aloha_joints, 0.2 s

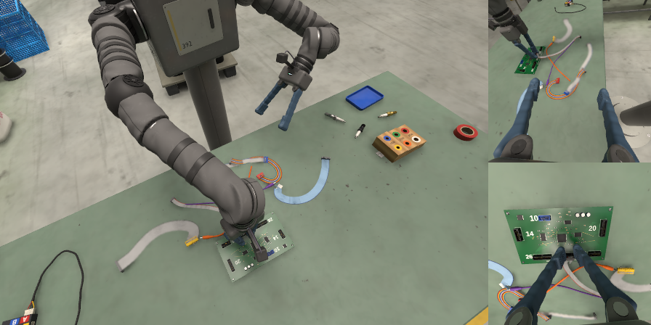R joints 93 11 -125 39 -88 88 -7, 705 -201 27, -3 -4 -100, 7 -100 4, 16. L joints 40 45 -38 125 -121 80 -62, 464 54 153, 19 -76 -63, -96 1 -29, 124. Camera 898 -252 692, -51 22 -83, 51 85 -9
[0.693, 0.777, -0.663, 2.174, -2.117, 1.400, -1.084, 1.00, 1.622, 0.196, -2.175, 0.686, -1.538, 1.537, -0.125, 0.13]

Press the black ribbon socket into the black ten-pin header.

[0.693, 0.777, -0.663, 2.174, -2.117, 1.400, -1.084, 1.00, 1.617, 0.190, -2.176, 0.668, -1.533, 1.553, -0.143, 0.25]
